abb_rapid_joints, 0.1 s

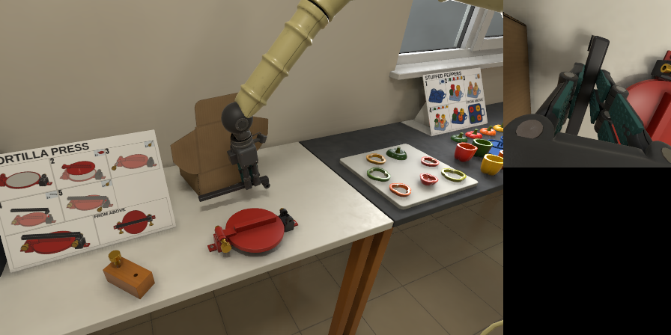R joints 114 46 17 90 -70 -49 -2, 691 -550 95, -15 -15 -98, -44 89 -7, 20. Torso joints 824. Base. Camera 637 212 621, 6 -85 -53, -100 -7 0
MoveAbsJ [113.8,46.1,17.4,89.9,-69.7,-49.2,-1.6], vmax, fine, tool0;
g_MoveTo 19.7;
Set_torso [824.0];
Set_base [0.0,0.0,0.0];

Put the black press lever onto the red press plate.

MoveAbsJ [117.5,45.8,16.3,97.8,-73.2,-47.1,5.7], vmax, fine, tool0;
g_MoveTo 0.2;
Set_torso [825.4];
